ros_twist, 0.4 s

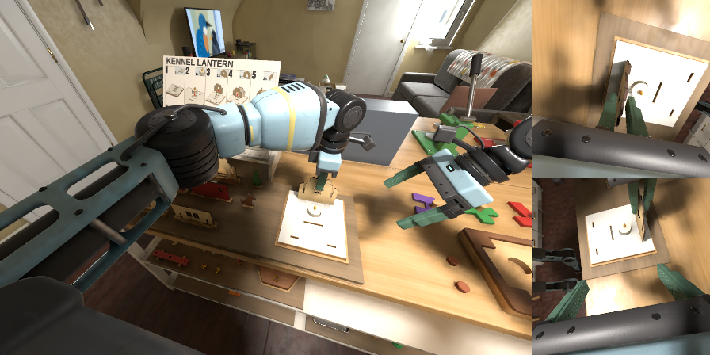R 538 -192 957, 0 57 -82, 100 0 0, 110. L 605 -32 909, 0 0 -100, -100 0 0, 16. Base. Head 15 42. Camera 214 22 1259, 72 19 -67, 26 -97 0

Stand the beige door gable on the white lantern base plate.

right_twist: {linear: {x: 0.000, y: 0.000, z: 0.000}, angular: {x: 0.00, y: 0.00, z: 0.00}}
right_gripper: {position: 0.110}
left_twist: {linear: {x: 0.000, y: 0.001, z: 0.047}, angular: {x: 0.00, y: 0.00, z: 0.00}}
left_gripper: {position: 0.016}
cmd_vel: {linear: {x: 0.000, y: 0.000}, angular: {z: 0.000}}
head: {pan: 0.00, tilt: 0.00}
